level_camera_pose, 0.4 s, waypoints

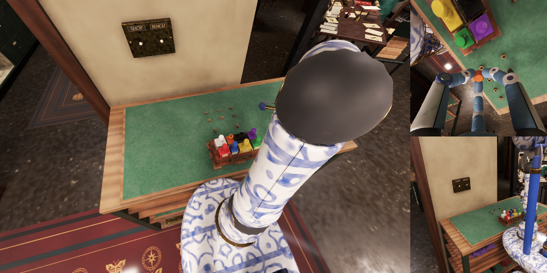R 284 511 383, 0 100 1, 71 -1 70, 15, tips 0 -15 146, 13 8 146, -14 8 146. Base. Head -15 55. Camera 662, 0 82 57, 100 0 0
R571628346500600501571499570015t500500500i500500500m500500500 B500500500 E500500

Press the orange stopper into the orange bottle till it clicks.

R539625346500600500571500570001t500514493i482489489m517490490
